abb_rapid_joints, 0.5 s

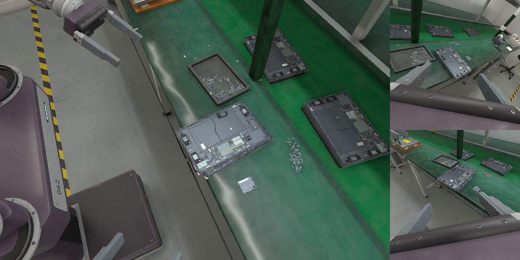R joints 76 29 134 53 66 3, 287 -305 970, 61 57 -55, 75 -63 19, 110. L joints 40 24 140 81 62 32, 397 175 999, 57 -66 -49, -66 -72 21, 110. Torso joints 644. Camera 377 -373 1456, 16 46 -87, 91 -40 -5
T_ROB_R: MoveAbsJ [76.0,29.3,133.8,53.4,66.1,3.4], vmax, fine, tool0;
T_ROB_R: g_MoveTo 110.0;
T_ROB_L: MoveAbsJ [40.4,24.1,139.8,81.1,62.1,32.1], vmax, fine, tool0;
T_ROB_L: g_MoveTo 110.0;
Set_torso [644.3];

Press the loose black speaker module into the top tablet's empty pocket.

T_ROB_R: MoveAbsJ [76.0,28.5,133.8,53.1,66.5,4.0], vmax, fine, tool0;
T_ROB_L: MoveAbsJ [40.5,23.2,139.9,80.7,62.1,33.1], vmax, fine, tool0;
Set_torso [591.7];
